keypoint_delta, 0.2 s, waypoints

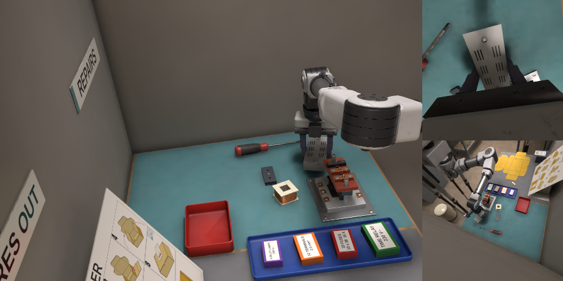R 202 752 1076, 0 100 1, 96 0 -29, 58. Base. Camera 785, -7 53 84, 99 13 0

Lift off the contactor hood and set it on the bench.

R501501500505500498495500501 B500500500
